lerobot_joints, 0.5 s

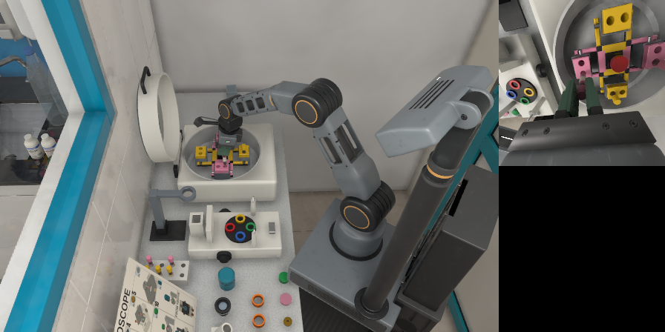R joints 7 33 95 12 44 -50, 576 -38 205, 17 12 -98, 58 -81 0, 15. Torso joints 557. Base. Camera -54 728 1228, 38 -55 -75, -83 -56 0
{"j1.pos": 7.2, "j2.pos": 32.7, "j3.pos": 94.9, "j4.pos": 11.7, "j5.pos": 44.3, "j6.pos": -50.5, "grip.pos": 16, "t1.pos": 556.8, "forward.pos": 0.0, "left.pos": 0.0, "turn_left.pos": 0.0}

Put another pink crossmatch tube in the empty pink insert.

{"j1.pos": 7.4, "j2.pos": 35.6, "j3.pos": 95.4, "j4.pos": 12.7, "j5.pos": 41.2, "j6.pos": -51.8, "grip.pos": 12, "t1.pos": 556.8, "forward.pos": 0.0, "left.pos": 0.0, "turn_left.pos": 0.0}
